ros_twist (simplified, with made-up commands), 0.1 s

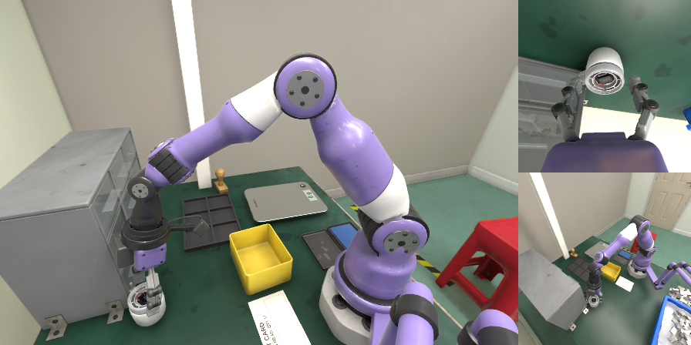R 338 183 55, 9 21 -97, -92 38 0, 64. Camera 43 320 434, 41 -78 -48, -88 -47 0

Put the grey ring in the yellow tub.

twist: {linear: {x: 0.000, y: 0.000, z: 0.005}, angular: {x: 0.00, y: 0.00, z: -1.06}}
gripper: {position: 0.064}
